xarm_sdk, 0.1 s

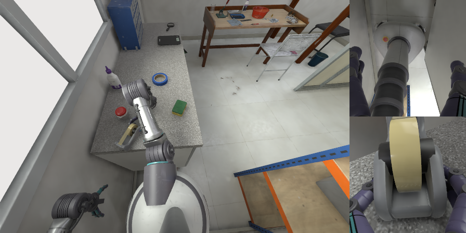R 165 -359 26, 47 82 -32, 86 -50 -1, 51, tips 0 -30 96, 8 33 96, -8 33 96. L 272 -48 6, 0 0 -100, 0 -100 0, 83, tips 0 50 96, 8 -49 97, -8 -49 97. Camera -25 -69 595, -4 -52 -85, -100 8 0
right.set_servo_cartesian([165.1, -359.0, 25.8, -178.4, -71.1, 58.3])
right.set_gripper_position(525)
right.move_thumb(0.0, -30.0, 95.6)
right.move_index(7.6, 32.6, 96.2)
right.move_middle(-7.6, 32.7, 96.5)
left.set_servo_cartesian([271.7, -48.1, 5.6, -180.0, 0.0, 0.0])
left.set_gripper_position(850)
left.move_thumb(0.0, 50.0, 96.0)
left.move_index(7.6, -49.3, 96.7)
left.move_middle(-7.6, -49.3, 96.7)

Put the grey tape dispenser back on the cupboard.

right.set_servo_cartesian([165.3, -359.2, 25.8, -178.0, -71.1, 57.9])
right.set_gripper_position(554)
right.move_thumb(0.0, -31.0, 95.6)
right.move_index(7.6, 34.5, 96.3)
right.move_middle(-7.6, 34.8, 96.6)
left.set_servo_cartesian([271.7, -48.0, 5.6, -180.0, 0.0, 0.0])
